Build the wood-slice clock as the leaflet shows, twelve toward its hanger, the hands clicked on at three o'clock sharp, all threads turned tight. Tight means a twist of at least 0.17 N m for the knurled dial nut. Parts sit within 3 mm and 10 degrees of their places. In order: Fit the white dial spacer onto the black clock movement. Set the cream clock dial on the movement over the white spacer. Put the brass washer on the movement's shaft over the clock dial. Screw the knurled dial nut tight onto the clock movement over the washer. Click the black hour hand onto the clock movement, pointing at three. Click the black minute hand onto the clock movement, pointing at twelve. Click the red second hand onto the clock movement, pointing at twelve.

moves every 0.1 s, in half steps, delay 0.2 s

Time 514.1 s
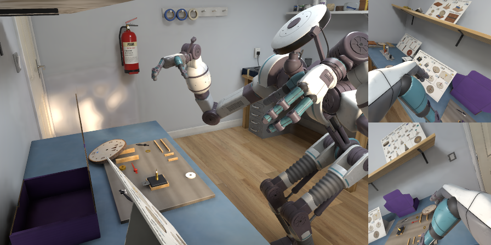C523 R482572575503549413401493492119t521486652i530630654m506630655e542651661 L549560413424561522526497597119t521513652i530370654m506370654e668607386

hold
R500494500e503490512 L500494500
R502482500e512468531 L502482500e494492500
R502466502e519446543 L504468500e490482501
R502454502e519434543 L504454502e492466499
R502446500e513428539 L502446500500500500500e492454497
R502446500500500502500e512430533 L500446500e494452498
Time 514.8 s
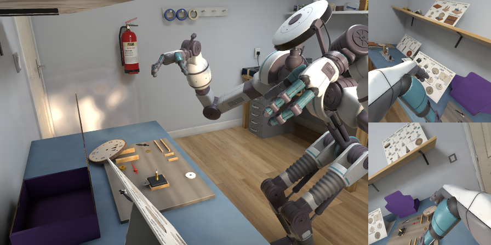C523 R483567575503549413401493492119t521486652i530630654m506630655e544644667 L550556413424561522526497597119t521513652i530370654m506370654e667605386

R500452500e512438527 L498454500e496454500
R498456500e513442523 L498456500e498458500
R498458500e511444521 L500458500e498460500
R500460502e511448519 L500460500e498462500
R500462500e511450519 L498462500e496466500
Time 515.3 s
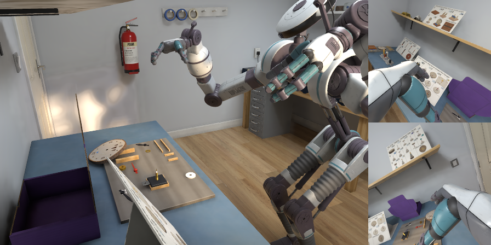C523 R483552575503549413401492492119t521486652i530630654m506630655e547626675 L550541413424561522526497597119t521513652i530370654m506370654e665592386

R500464500e513448521 L498462500e494466502
R498472500e519450521 L498472500e494476504
R498486500500500498500e519462521 L500486500e492492503
R498498500e513482515 L498498500e494502502
Re506496506 Le496500500
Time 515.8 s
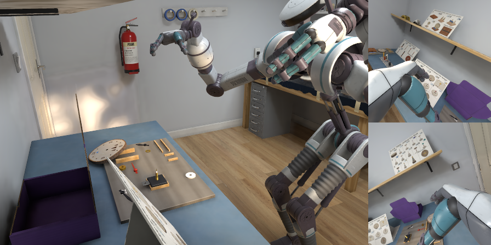C523 R483543575503549413401492492119t521486652i530630654m506630655e551611681 L549532414424561522526497597119t521513652i530370654m506370654e664583386

R500498500
hold
hold
B501499503
B503497513
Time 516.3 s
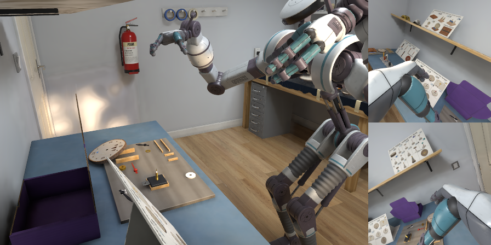C523 R482543575504549413401493492119t521486652i530630654m506630655e552608683 L549532413424561522526497597119t521513652i530370654m506370654e663583386

B505495528
B508493543
L500500498 B511490554
B512488563
B514487569
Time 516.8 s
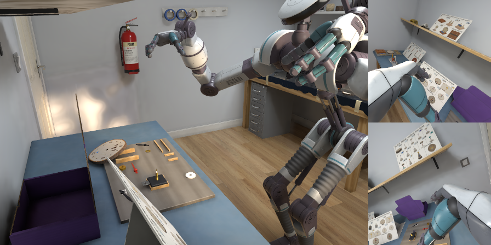C523 R479543559512549414402493482119t521486652i530630654m506630655e541608676 L561532405422561515516497599119t521513652i530370654m506370654e674583389

B515487572
B514487572
B513488569
B512489562
B511491553
